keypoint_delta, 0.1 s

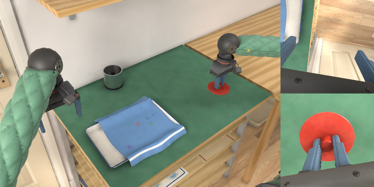R 352 739 951, 0 100 0, -82 0 -57, 21. L -254 594 589, 0 100 0, -82 0 -58, 110. Base. Camera 838, -1 64 77, 100 1 0

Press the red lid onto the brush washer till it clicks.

R455470512483501488517501511 L500500500 B500500500
